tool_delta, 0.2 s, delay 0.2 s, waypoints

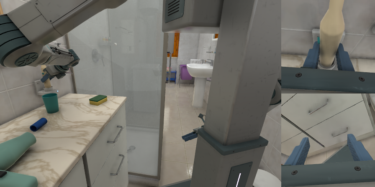R 264 521 706, -92 38 -6, 14 48 87, 70. L -522 167 756, -81 56 17, 20 -1 98, 29. Camera 1183, 0 32 95, 100 0 0

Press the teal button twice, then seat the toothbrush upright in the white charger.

R500501501500500500500 L499501502500499500526
